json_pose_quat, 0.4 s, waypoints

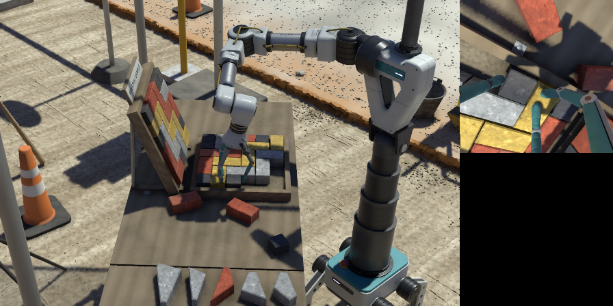R 522 -296 917, 17 -15 -97, 72 -66 23, 52, tips 0 -66 200, 14 7 200, -13 7 200. Base. Camera 1665 1095 2288, -53 -63 -58, -77 64 0
{"arm": {"position": [0.522, -0.296, 0.917], "rotation": [0.105, 0.909, 0.400, 0.046], "gripper": 0.052, "thumb": [0.000, -0.066, 0.200], "index": [0.014, 0.007, 0.200], "middle": [-0.013, 0.007, 0.200]}, "base": [0.000, 0.000, 0.000]}

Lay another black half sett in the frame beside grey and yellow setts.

{"arm": {"position": [0.531, -0.249, 0.946], "rotation": [0.083, 0.942, 0.322, 0.046], "gripper": 0.049, "thumb": [0.000, -0.062, 0.200], "index": [0.013, 0.007, 0.200]}}
